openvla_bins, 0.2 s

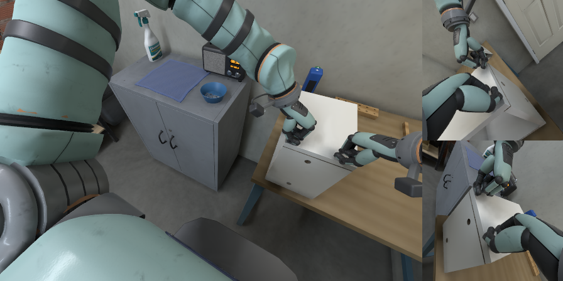R 309 50 380, 3 60 80, -21 -78 59, 0, tips 29 54 86, 17 35 53, 5 34 54. L 204 -3 426, 3 61 79, -92 -29 26, 0, tips 29 -54 86, 18 -35 53, 4 -34 54. Base. Head 29 50. Camera 561, -3 -60 -80

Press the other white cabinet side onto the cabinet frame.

128 129 129 128 128 128 0 128 128 128 128 128 128 128 128 128 128 129 129 128 128 128 0 128 128 128 128 128 128 128 128 128 128 128 128 128 128
